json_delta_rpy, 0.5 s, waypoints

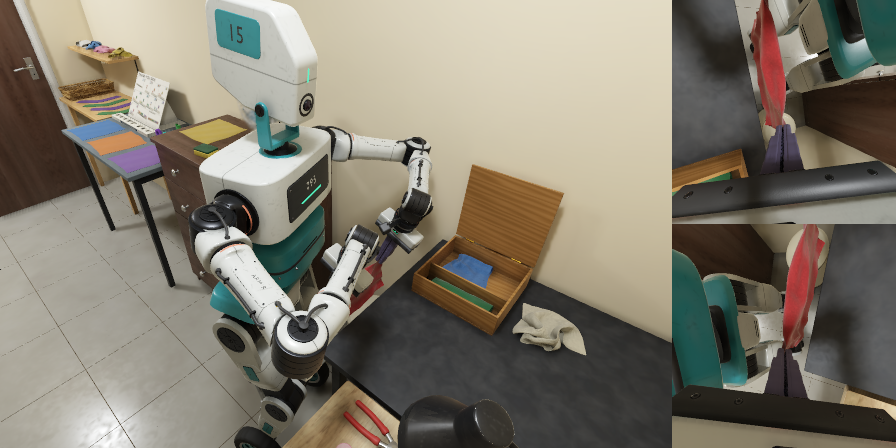R 223 -50 128, -35 10 -93, 89 -27 -36, 2. L 292 162 128, -34 11 -93, -89 28 36, 2. Base. Camera 543 -704 883, -35 74 -58, 91 42 0

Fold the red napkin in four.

{"right": {"position": {"x": -2.5, "y": 1.1, "z": -42.7}, "rotation": {"roll": 0.2, "pitch": 0.2, "yaw": -0.1}, "grip": 0.00}, "left": {"position": {"x": -3.1, "y": 1.2, "z": -43.2}, "rotation": {"roll": 0.1, "pitch": 0.2, "yaw": 0.0}, "grip": 0.00}}
